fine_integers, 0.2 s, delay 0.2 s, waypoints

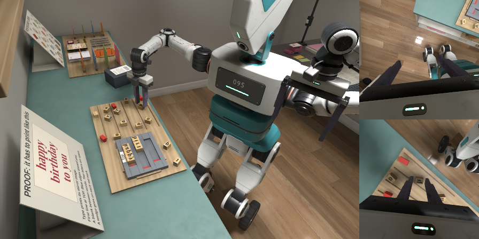R 251 -454 48, 0 0 -100, -10 99 0, 41. L 280 265 335, 0 0 -100, 0 -100 0, 128. Base. Camera 928 330 779, -61 -48 -63, -64 76 5
25052,-45368,4757,-1583,31371,2,4076,28030,26485,33502,31404,1,29,12800,0,0,0

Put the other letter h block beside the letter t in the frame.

25052,-45368,3557,-1583,31374,3,76,28014,26455,33541,31406,0,29,12800,-63,10,-4
